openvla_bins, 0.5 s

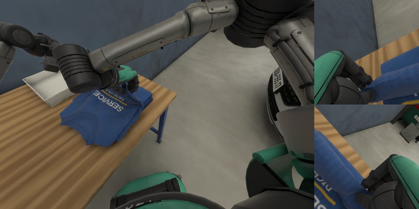R -123 -57 403, 0 48 88, 26 -84 47, 1, tips 19 35 124, 21 53 126, 3 49 126, -13 47 122, -28 49 109. L -296 -154 468, 1 49 87, -36 82 -45, 3, tips 14 -34 124, 22 -51 126, 3 -52 127, -13 -49 122, -28 -49 110. Base. Head -15 42. Camera 447, 4 -62 -78

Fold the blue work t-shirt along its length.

128 128 128 128 128 128 0 128 128 128 128 128 128 128 128 128 128 128 128 128 128 128 128 128 128 128 128 128 0 128 128 128 128 128 128 128 128 128 128 128 128 128 128 128 122 135 128 128 128
